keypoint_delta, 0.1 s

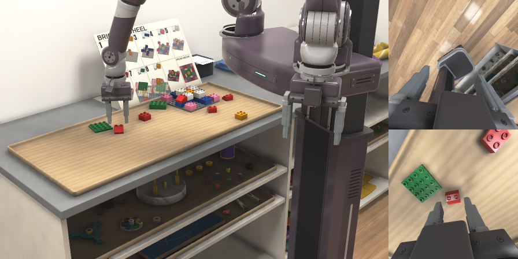R -261 688 1656, -1 100 0, 99 1 11, 44. L 240 462 1022, 0 100 -1, -94 0 34, 94. Base. Camera 742, 0 40 92, 100 1 0

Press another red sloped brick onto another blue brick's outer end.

R500512500500500498500500500 L500500500 B500500500
